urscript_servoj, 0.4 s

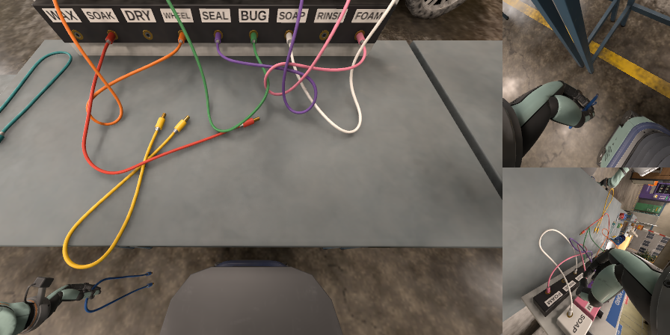R joints 111 115 -62 117 150 -69 -74, 496 -305 1076, 80 -1 -59, -18 95 -27, 0, tips 15 32 90, 16 48 92, 5 37 62. L joints -45 47 15 116 77 -58 84, 151 433 556, -1 -68 -73, -24 -71 66, 0, tips 13 -39 102, 18 -45 101, 4 -34 91. Torso joints 105. Base. Head 0 45. Camera 235 0 1179, 44 0 -90, 0 -100 0
servoj([1.9286, 2.0143, -1.0819, 2.0470, 2.6223, -1.2092, -1.2945]) # right
rq_move(255) # right
set_thumb([0.015, 0.032, 0.090]) # right
set_index([0.016, 0.048, 0.092]) # right
set_middle([0.005, 0.037, 0.062]) # right
servoj([-0.7933, 0.8185, 0.2621, 2.0309, 1.3434, -1.0053, 1.4689]) # left
rq_move(255) # left
set_thumb([0.013, -0.039, 0.102]) # left
set_index([0.018, -0.045, 0.101]) # left
set_middle([0.004, -0.034, 0.091]) # left
set_torso([0.105])
set_base([0.000, 0.000, 0.0000])
set_head([0.0004, 0.7850])

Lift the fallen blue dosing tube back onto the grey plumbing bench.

servoj([1.9435, 2.0140, -1.1302, 2.0589, 2.6050, -1.1819, -1.3123]) # right
set_thumb([0.015, 0.031, 0.090]) # right
set_middle([0.005, 0.037, 0.063]) # right
servoj([-0.7931, 0.8445, 0.2407, 2.0235, 1.3355, -0.9829, 1.4830]) # left
set_thumb([0.016, -0.048, 0.097]) # left
set_index([0.017, -0.038, 0.097]) # left
set_middle([0.004, -0.032, 0.089]) # left
set_torso([0.110])
set_base([0.000, 0.000, 0.0001])
